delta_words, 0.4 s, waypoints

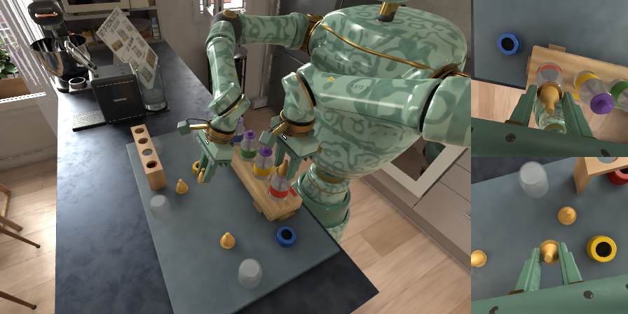R -67 482 432, -30 94 -16, -46 1 89, 25. L 133 420 403, 0 100 1, -45 -1 89, 38. Base. Camera 572, 2 69 72, 100 -3 0

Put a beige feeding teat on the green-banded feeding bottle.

R right 70 up 64 away 66 tipaway 1 close 12 L left 11 up 63 near 10 tipaway 0 B500500500
